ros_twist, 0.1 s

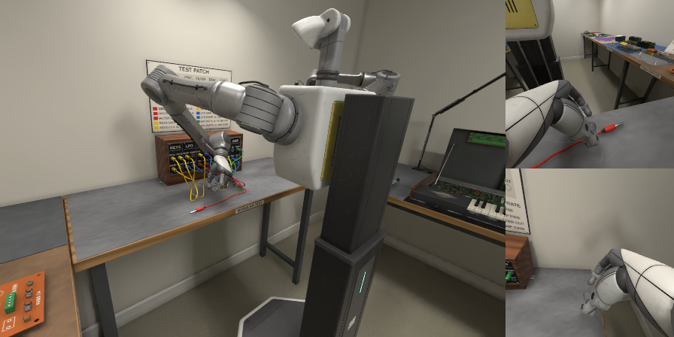R 498 -382 334, 12 23 -96, 88 -48 0, 5, tips 17 35 123, 19 66 123, 7 47 80, -11 44 71. L 373 205 75, -3 53 -85, 100 4 0, 5, tips 17 -36 122, 19 -66 124, 7 -47 80, -11 -44 71. Base. Camera -347 634 451, 71 -63 -32, -65 -76 6

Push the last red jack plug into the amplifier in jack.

right_twist: {linear: {x: 0.000, y: -0.003, z: -0.001}, angular: {x: 0.00, y: 0.00, z: 0.00}}
right_gripper: {position: 0.005}
right_thumb: {thumb_x: 0.000, thumb_y: 0.000, thumb_z: 0.000}
right_index: {index_x: 0.000, index_y: 0.000, index_z: 0.000}
right_middle: {middle_x: 0.000, middle_y: 0.000, middle_z: 0.000}
right_ring: {ring_x: 0.000, ring_y: 0.000, ring_z: 0.000}
left_twist: {linear: {x: 0.000, y: 0.003, z: -0.026}, angular: {x: 0.00, y: 0.00, z: 0.00}}
left_gripper: {position: 0.005}
left_thumb: {thumb_x: 0.000, thumb_y: 0.000, thumb_z: 0.000}
left_index: {index_x: 0.000, index_y: 0.000, index_z: 0.000}
left_middle: {middle_x: 0.000, middle_y: 0.000, middle_z: 0.000}
left_ring: {ring_x: 0.000, ring_y: 0.000, ring_z: 0.000}
cmd_vel: {linear: {x: 0.000, y: 0.000}, angular: {z: 0.00}}
